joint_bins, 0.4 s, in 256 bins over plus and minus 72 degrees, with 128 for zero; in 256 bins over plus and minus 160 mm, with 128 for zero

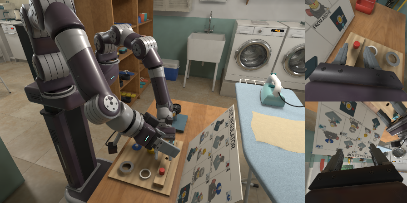R joints 30 13 51 75 73 44 -135, 539 -297 1075, 60 42 -68, -67 72 -15, 76. L joints -26 68 20 71 115 42 24, 503 -180 878, 21 -78 -59, -96 -27 0, 46. Torso joints 798. Base. Camera 621 -680 1453, -27 81 -52, 95 32 1

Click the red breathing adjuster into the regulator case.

128 129 128 127 128 128 127 205 128 129 127 127 127 127 130 124 128 128 128 128
